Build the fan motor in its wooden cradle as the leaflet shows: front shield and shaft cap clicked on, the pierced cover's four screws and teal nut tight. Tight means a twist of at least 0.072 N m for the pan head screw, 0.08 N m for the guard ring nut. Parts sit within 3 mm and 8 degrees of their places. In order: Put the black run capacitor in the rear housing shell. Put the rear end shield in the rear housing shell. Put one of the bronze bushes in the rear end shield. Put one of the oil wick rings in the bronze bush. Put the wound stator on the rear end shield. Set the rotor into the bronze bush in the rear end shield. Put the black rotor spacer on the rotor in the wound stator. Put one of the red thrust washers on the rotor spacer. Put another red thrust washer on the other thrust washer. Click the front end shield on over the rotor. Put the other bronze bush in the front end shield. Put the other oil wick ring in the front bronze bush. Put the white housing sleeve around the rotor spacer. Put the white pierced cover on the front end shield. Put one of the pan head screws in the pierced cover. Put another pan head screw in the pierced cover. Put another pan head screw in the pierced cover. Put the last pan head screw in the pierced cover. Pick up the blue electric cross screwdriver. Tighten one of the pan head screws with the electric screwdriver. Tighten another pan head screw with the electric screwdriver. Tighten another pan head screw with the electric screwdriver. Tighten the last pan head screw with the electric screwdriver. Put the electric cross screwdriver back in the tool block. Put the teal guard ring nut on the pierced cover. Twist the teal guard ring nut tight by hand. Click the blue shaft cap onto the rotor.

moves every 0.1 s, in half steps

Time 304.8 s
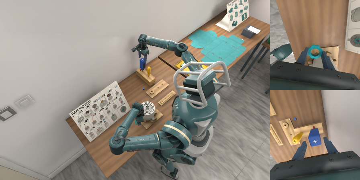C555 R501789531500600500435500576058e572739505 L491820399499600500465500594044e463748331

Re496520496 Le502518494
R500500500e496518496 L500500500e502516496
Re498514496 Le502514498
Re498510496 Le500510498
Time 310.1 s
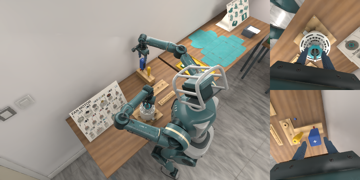C555 R501789531500600500435500576058e571744504 L509810426500600500405500532044e468742364

L500510500
L500510500
L500510500
L500508500
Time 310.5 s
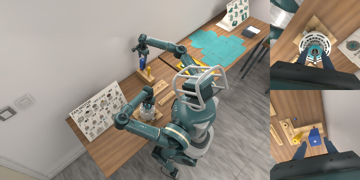C555 R501789531500600500435500576058e571744504 L509812426500600500405500532044e467743365

L500506500
L500500500
hold
hold
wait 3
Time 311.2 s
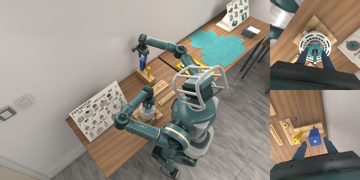C555 R501789531500600500435500576058e571744504 L509812426500600500405500532044e467743365

L500500500500524500500
L500502500500552500500
L500502500500578500500
L500502500500596500500
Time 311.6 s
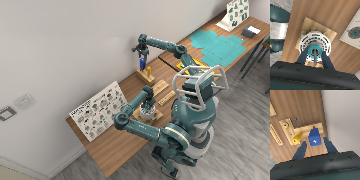C555 R501789531500600500435500576058e571744504 L509812426500600500427500568044e467744364

L500502500500604500500
L500502502500608500500
L500502502500608500500e500504502
L500502502500606500500
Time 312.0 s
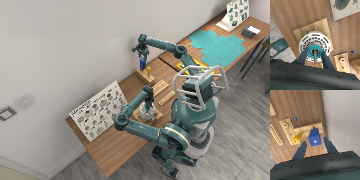C555 R501789531500600500435500576058e571744504 L509812426500600500496500600044e467746364

L500502502500606500500
L500502502500608500500
L500502502500608500500
L500502502500608500500
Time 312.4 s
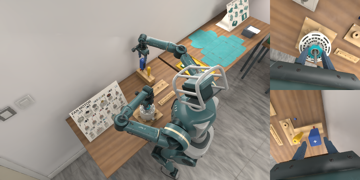C555 R501789531500600500435500576058e571744504 L509812426500600499567500574044e467748364

L500502502500606500500
L500502502500604500500e500504502
L500502502500584500500
L502502502500560500500
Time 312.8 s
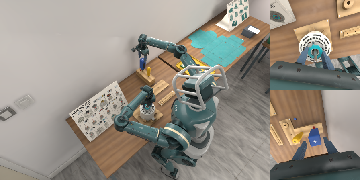C555 R501789531500600500435500576058e571744504 L509812426500600499599500517044e466749364

L502502502500530500500
L502502502500510500500
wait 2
L500500500
hold
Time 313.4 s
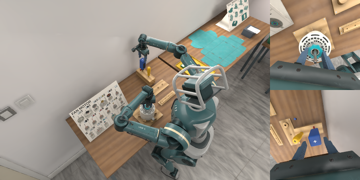C555 R501789531500600500435500576058e571744504 L509812426500600499600500508044e466749364

hold
hold
L500500500500500500513
hold
hold
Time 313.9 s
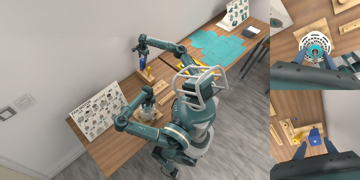C555 R501789531500600500435500576058e571744504 L509812426500600499600500508057e466749364

hold
L500500500500490500500
L502502502500464500500
L502502502500436500500
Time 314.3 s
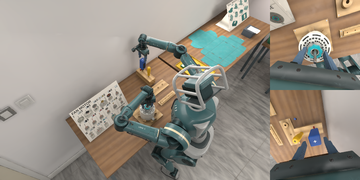C555 R501789531500600500435500576058e571744504 L509812426500600499597500525057e466749364

L500502502500408500500
L498500500500390500500
L500500500500384500500e500490498
L500500500500384500500
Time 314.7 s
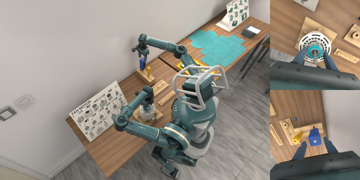C555 R501789531500600500435500576058e571744504 L509812426501600500550500586057e466749364

L500500500500384500500
L498500500500384500500
L498500500500384500500e502488500
L500500500500382500500
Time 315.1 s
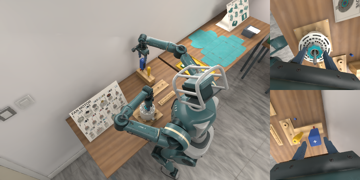C555 R501789531500600500435500576058e571744504 L509812426500600500469500595057e467747364

L500498500502382500500
L500500498500382500500
L500500498500382500500
L502500500500382500500e504486504
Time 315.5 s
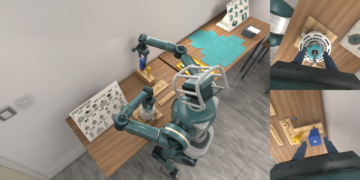C555 R501789531500600500435500576058e571744504 L509812426500600500412500548057e467745364

L502500500500382500500
L500500500500382500500
L500500500500382500500
L500500500500384500500
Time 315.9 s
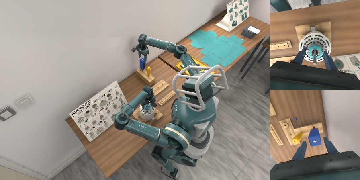C555 R501789531500600500435500576058e571744504 L509812426500600500410500456057e467743365

L500500500500382500500e504484504
L500500500500382500500
L500500500500382500500
L502500500500392500500
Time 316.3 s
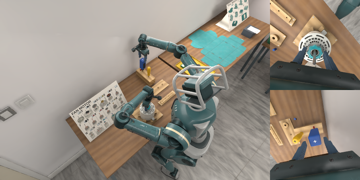C555 R501789531500600500435500576058e571744504 L509812426500600500474499403057e468740365

L500498502500416500500
L500500500500444500500
L500500500500474500500
L500500500500492500484
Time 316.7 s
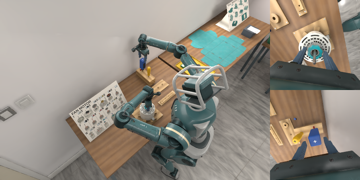C555 R501789531500600500435500576058e571744504 L509812426500600500508500400057e468739365

hold
hold
hold
hold
hold
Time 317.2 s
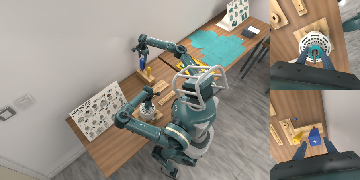C555 R501789531500600500435500576058e571744504 L509812426500600499509499400045e468739365

L500500500500528500500
L500500500500558500500
L500500500500588500500e500504500
L500500500500604500500
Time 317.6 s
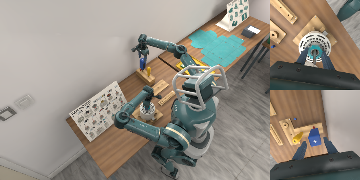C555 R501789531500600500435500576058e571744504 L509812426500600500462499407045e468740365

L500502500500616500500
L500502500500618500500
L500502500500618500500
L500502502500618500500
